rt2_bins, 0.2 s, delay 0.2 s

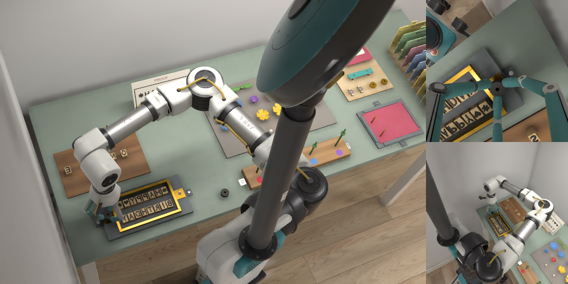R 392 170 42, 0 0 -100, 98 18 0, 20, tips 0 -16 199, 15 7 199, -14 9 199. Base. Camera -190 447 1572, 34 -39 -86, -61 -79 11

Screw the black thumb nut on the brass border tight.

0 128 128 128 127 127 42 247 128 130 127 126 127 127 129 127 126 128 128 128
